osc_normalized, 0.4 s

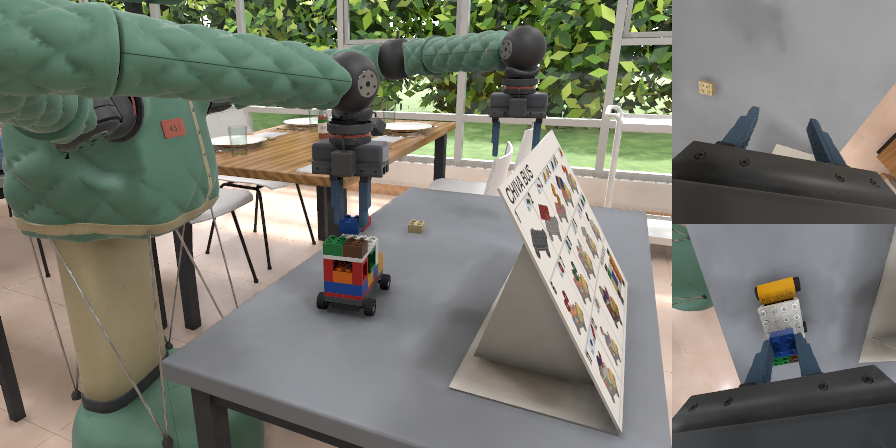R 651 -312 891, 0 0 -100, 100 -3 0, 30. L 897 102 926, 0 0 -100, 100 -4 0, 67. Base. Camera 874 -1083 1154, -29 90 -32, 95 30 -2

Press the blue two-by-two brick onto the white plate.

[0.003, -0.005, -0.067, 0.000, 0.000, 0.000, 0.63, 0.000, 0.000, 0.000, 0.000, 0.000, 0.000, -0.23, 0.000, 0.000, 0.000]
